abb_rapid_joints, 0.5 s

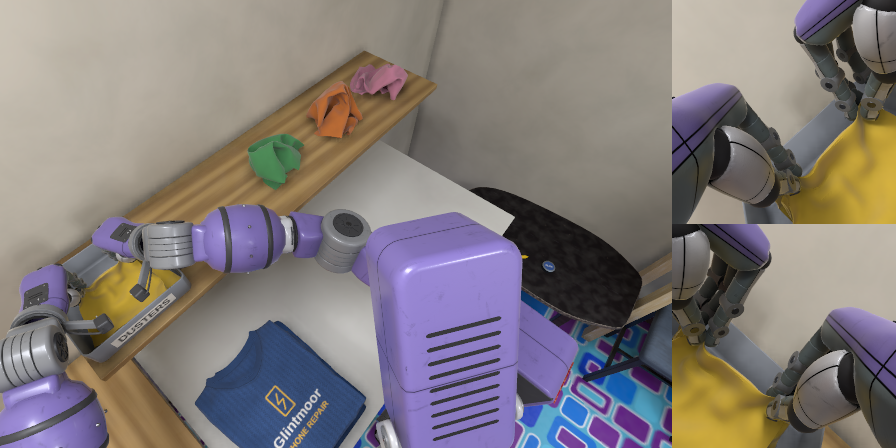R joints 119 -2 -71 58 43 -63 44, 693 132 1206, 39 11 -92, 87 29 40, 0, tips 16 40 125, 22 54 127, 6 53 125, -13 47 122. L joints 104 43 -48 80 62 -64 11, 691 225 1205, 39 -10 -91, -87 29 -40, 0, tips 16 -42 124, 22 -52 126, 2 -48 124, -12 -47 121. Torso joints 449. Base. Camera 151 113 1826, 36 -42 -83, -76 -65 0
T_ROB_R: MoveAbsJ [119.1,-1.7,-70.7,58.0,43.2,-62.9,44.1], vmax, fine, tool0;
T_ROB_R: g_MoveTo 0.0;
T_ROB_R: Set_thumb [16.4,40.3,124.5];
T_ROB_R: Set_index [21.8,53.7,126.7];
T_ROB_R: Set_middle [5.6,53.1,125.3];
T_ROB_R: Set_ring [-12.8,46.7,121.9];
T_ROB_L: MoveAbsJ [104.0,42.8,-47.9,80.5,61.6,-63.6,11.0], vmax, fine, tool0;
T_ROB_L: g_MoveTo 0.0;
T_ROB_L: Set_thumb [16.0,-42.0,124.1];
T_ROB_L: Set_index [22.0,-52.2,126.3];
T_ROB_L: Set_middle [2.2,-47.9,124.3];
T_ROB_L: Set_ring [-12.3,-47.0,121.4];
Set_torso [449.0];
Set_base [0.0,0.0,0.0];

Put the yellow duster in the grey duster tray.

T_ROB_R: MoveAbsJ [121.6,-4.9,-80.4,46.0,53.1,-53.4,41.7], vmax, fine, tool0;
T_ROB_R: Set_thumb [21.7,83.2,98.3];
T_ROB_R: Set_index [18.0,23.3,110.5];
T_ROB_R: Set_middle [5.0,40.1,118.4];
T_ROB_R: Set_ring [-12.8,46.6,121.9];
T_ROB_L: MoveAbsJ [103.6,38.7,-49.1,71.7,62.0,-60.2,6.3], vmax, fine, tool0;
T_ROB_L: Set_thumb [21.7,-84.3,97.5];
T_ROB_L: Set_index [17.6,-22.3,110.0];
T_ROB_L: Set_middle [4.7,-37.7,118.4];
T_ROB_L: Set_ring [-12.3,-47.4,121.4];
Set_base [-0.1,-0.2,0.0];
